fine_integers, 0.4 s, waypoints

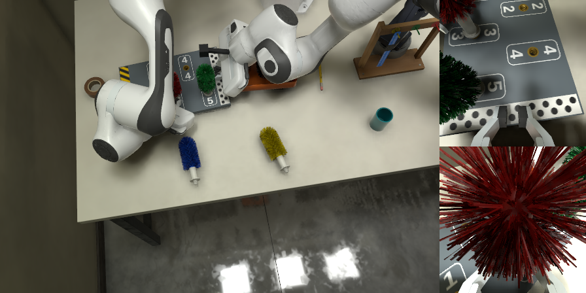R 576 -343 58, -81 -22 -54, -26 96 0, 33. L 415 -309 41, 45 -42 -79, -68 -73 0, 14. Camera 826 150 1013, -23 -29 -93, -68 73 -6
57556,-34275,5818,2867,-21318,1573,3305,41524,-30902,4113,25686,-10129,8898,1441

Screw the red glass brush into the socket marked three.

56633,-33763,5714,7810,-20285,4248,3305,41527,-30809,3417,25746,-10143,8861,1436
